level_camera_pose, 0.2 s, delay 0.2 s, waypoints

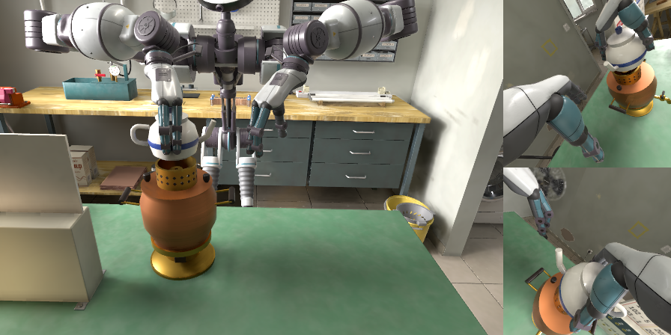R -183 293 772, 0 100 1, 20 1 -98, 113, tips 22 -15 151, 29 121 156, 6 117 155. L 50 298 782, 1 100 1, 56 -1 83, 117, tips 21 11 153, 30 -127 155, 6 -126 154. Base. Camera 1482, 1 43 90, 100 -2 0
R454573443500600501520501402113t500500500i500500500m500500500 L512574446501600501556499583117t500500500i500500500m500500500 B500500500

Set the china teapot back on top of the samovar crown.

R455576442500600500520500402099t499530504i499482503m500489500 L512574446501600500556500583117
